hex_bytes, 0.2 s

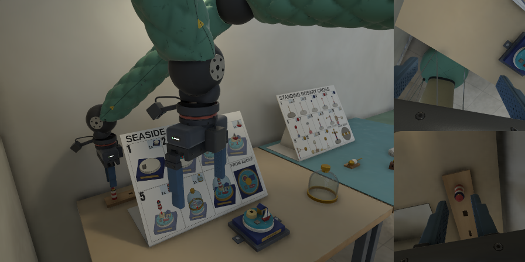R -293 409 739, 0 100 0, -52 0 85, 32. L -1 241 410, 0 100 0, 63 0 78, 110. Camera 490, -1 32 95, 100 4 0

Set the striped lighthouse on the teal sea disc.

7FE7FC8B180780681FB487FD7FA7FE800800800000
